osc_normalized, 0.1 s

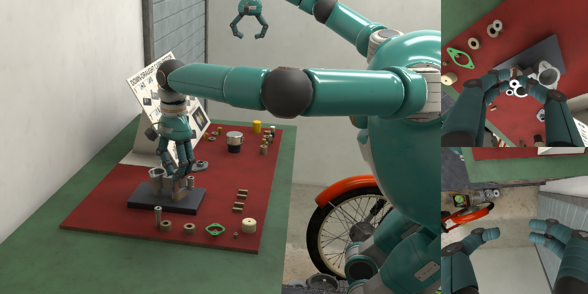R 540 -526 297, 1 0 -100, 100 1 1, 42, tips 0 -30 129, 12 29 130, -12 29 130. L 599 276 114, 0 0 -100, 85 -52 0, 13, tips 0 16 146, 12 -15 147, -12 -14 147. Base. Camera 303 1259 610, 17 -91 -39, -98 -19 2

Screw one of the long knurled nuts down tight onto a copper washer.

[0.000, 0.000, 0.000, 0.000, 0.000, 0.000, 0.33, 0.000, 0.000, 0.000, 0.000, 0.000, 0.000, 0.000, 0.000, 0.000, 0.000, 0.000, 0.000, 0.000, 0.000, 0.000, 0.91, 0.000, 0.017, 0.000, 0.000, 0.007, 0.000, 0.000, 0.010, 0.000, 0.000, 0.000, 0.000]
